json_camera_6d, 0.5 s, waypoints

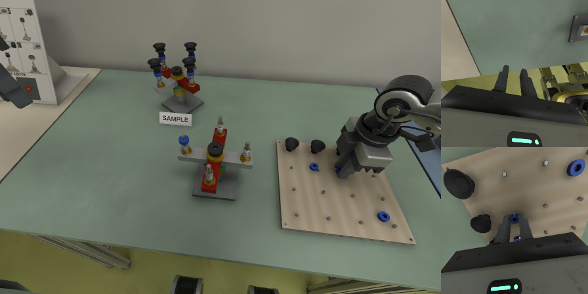R 293 53 490, 0 63 78, -12 77 -62, 18. L -313 -79 306, 0 63 78, 87 38 -30, 25. Base. Camera 1241, 0 -63 -78
{"right": {"position": [0.293, 0.053, 0.490], "rotation": [0.993, 0.090, -0.073, -0.116, 0.774, -0.623], "gripper": 0.018}, "left": {"position": [-0.313, -0.079, 0.306], "rotation": [0.484, -0.681, 0.549, 0.875, 0.378, -0.303], "gripper": 0.025}, "base": [0.000, 0.000, 0.000]}

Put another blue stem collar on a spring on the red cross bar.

{"right": {"position": [0.274, 0.036, 0.461], "rotation": [0.993, 0.090, -0.073, -0.116, 0.774, -0.622], "gripper": 0.001}, "left": {"position": [-0.313, -0.079, 0.306], "rotation": [0.483, -0.681, 0.551, 0.876, 0.377, -0.301], "gripper": 0.025}, "base": [0.000, 0.000, 0.000]}
